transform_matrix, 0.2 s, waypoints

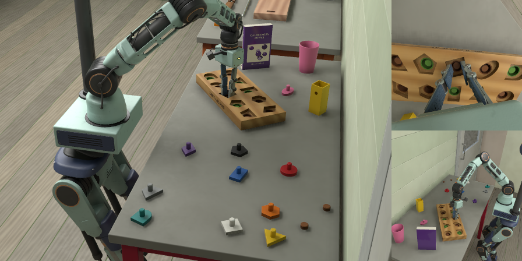R 376 370 956, 0 0 -100, -83 56 0, 26. Base. Camera 677 -1547 1949, -19 84 -52, 98 22 1
matrix: -0.564 -0.826 0.001 0.376 -0.826 0.564 0.001 0.370 -0.001 0.000 -1.000 0.956; gripper: 0.026
base: 0.000 0.000 0.000

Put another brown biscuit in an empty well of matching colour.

matrix: -0.564 -0.826 0.002 0.380 -0.826 0.564 -0.004 0.365 0.002 -0.004 -1.000 0.971
